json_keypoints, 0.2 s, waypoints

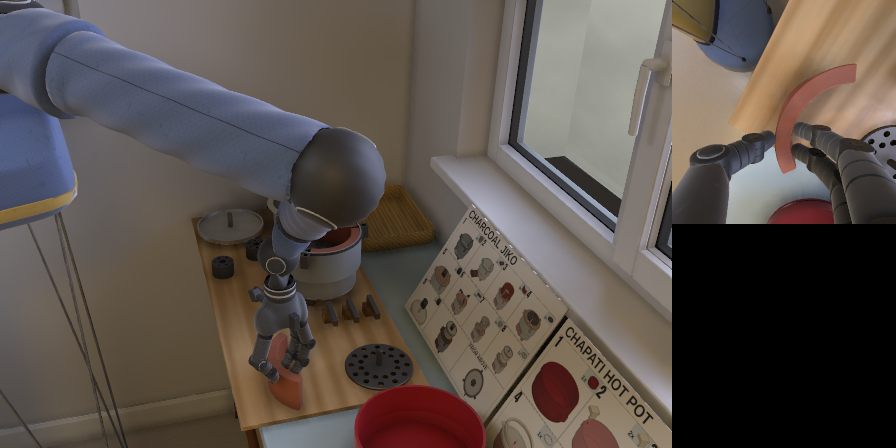R 444 -382 854, -1 0 -100, 99 17 -1, 21, tips 0 -23 177, 15 21 178, -15 20 178. Camera -96 -1410 1847, 47 73 -50, 84 -54 1
{"arm": {"points": [445.1, -381.9, 973.5, 424.1, -385.4, 853.7, 464.5, -378.4, 853.4], "thumb": [0.0, -22.7, 176.7], "index": [15.2, 21.2, 178.2], "middle": [-15.2, 20.4, 178.4]}}

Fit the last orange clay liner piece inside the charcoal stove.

{"arm": {"points": [445.1, -381.9, 973.5, 432.8, -383.9, 853.6, 455.8, -380.0, 853.5], "thumb": [0.0, -11.3, 173.0], "index": [15.2, 12.2, 176.1], "middle": [-15.2, 11.0, 175.5]}}
